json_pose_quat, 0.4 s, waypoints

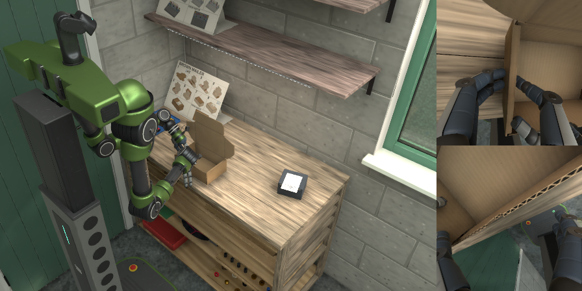R 459 -20 898, 13 21 -97, -49 -84 -25, 126, tips 0 -103 127, 12 81 143, -12 81 143. L 558 73 905, 21 -17 -96, -2 -99 17, 10, tips 0 13 143, 12 -14 145, -12 -14 145. Camera -544 -1166 2274, 58 53 -62, 67 -74 0
{"right": {"position": [0.459, -0.020, 0.898], "rotation": [0.120, -0.958, 0.260, -0.037], "gripper": 0.126, "thumb": [0.000, -0.103, 0.127], "index": [0.012, 0.081, 0.143], "middle": [-0.012, 0.081, 0.143]}, "left": {"position": [0.558, 0.073, 0.905], "rotation": [0.085, 0.991, -0.003, 0.104], "gripper": 0.010, "thumb": [0.000, 0.013, 0.143], "index": [0.012, -0.014, 0.145], "middle": [-0.012, -0.014, 0.145]}}

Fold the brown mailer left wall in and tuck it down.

{"right": {"position": [0.461, -0.017, 0.917], "rotation": [0.068, -0.963, 0.261, -0.020], "thumb": [0.000, -0.102, 0.127], "index": [0.012, 0.062, 0.147], "middle": [-0.012, 0.062, 0.147]}, "left": {"position": [0.548, 0.092, 0.977], "rotation": [0.080, 0.990, 0.059, 0.099], "gripper": 0.062, "thumb": [0.000, 0.043, 0.145], "index": [0.012, -0.044, 0.146], "middle": [-0.012, -0.044, 0.146]}}
